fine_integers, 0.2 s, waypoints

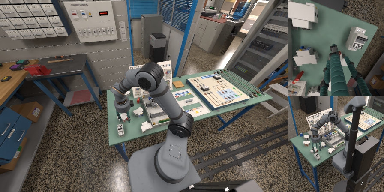R 435 160 56, 0 1 -100, -84 55 0, 66. Base. Camera 16 145 734, 65 -21 -73, -30 -95 0
43452,15974,5613,-14948,27574,83,6575,0,0,0

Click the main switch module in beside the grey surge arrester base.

43363,15982,3671,-15013,27543,97,6575,0,0,0
